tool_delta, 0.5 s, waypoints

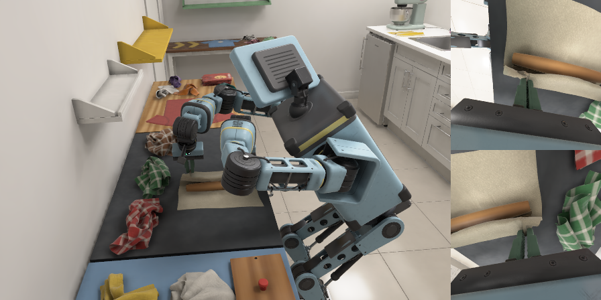R -165 712 1210, -3 96 28, -100 -1 -6, 7. L 25 714 1216, -3 97 26, -100 -1 -7, 2. Base. Camera 1600, -2 46 89, 100 4 0

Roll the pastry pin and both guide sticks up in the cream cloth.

R476498507500500500501 L476498507500502500501 B500525500
